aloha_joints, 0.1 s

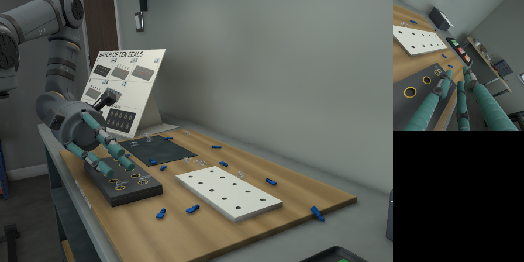R joints 35 -85 65 141 -80 73 -87, 376 -217 79, 19 -96 -23, 4 -22 97, 32. Torso joints 762. Base. Camera 223 -794 278, 47 85 -25, 87 -49 -4
[0.604, -1.475, 1.131, 2.468, -1.391, 1.271, -1.517, 0.25, 0.762, 0.000, 0.000, 0.000]

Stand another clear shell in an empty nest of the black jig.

[0.618, -1.502, 1.029, 2.472, -1.356, 1.275, -1.422, 0.34, 0.762, 0.000, 0.000, 0.000]
